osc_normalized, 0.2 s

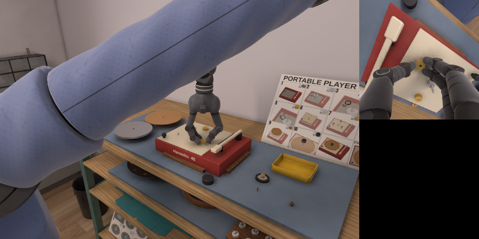R 700 -186 88, -1 0 -100, -48 88 1, 14, tips 0 -18 176, 15 18 177, -15 18 177. Base. Camera 29 -657 506, 69 61 -39, 65 -76 -3

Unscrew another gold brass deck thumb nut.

[0.002, 0.006, 0.000, 0.002, 0.002, 0.586, 1.00, 0.000, 0.000, 0.000, 0.000, 0.000, 0.000, 0.000, 0.000, 0.000, 0.000, 0.000, 0.000]
